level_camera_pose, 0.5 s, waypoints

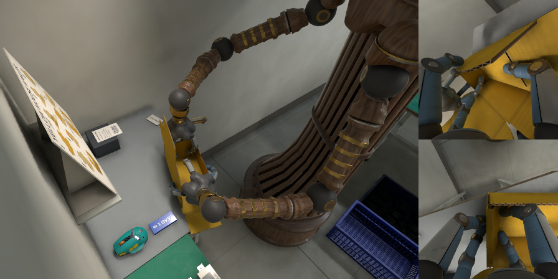R -75 965 795, -1 100 -1, -43 -1 -90, 40, tips 0 -16 179, 44 0 179, 1 43 179, -15 -1 180. L -17 946 628, -28 54 79, 34 83 -45, 96, tips 0 56 179, 79 -3 180, 0 -60 179, -79 7 180. Base. Camera 1808, 5 75 66, 100 -6 0
R481741449499600499457499410040t500500500i500500500m500500500r500500500 L496736407472554579534583455096t500500500i500500500m500500500r500500500 B500500500

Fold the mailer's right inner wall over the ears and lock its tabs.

R481742449499600499457499410000t500522485i468499486m500468486r534501476 L496738407472553580534583457122t500526502i495500500r512501500
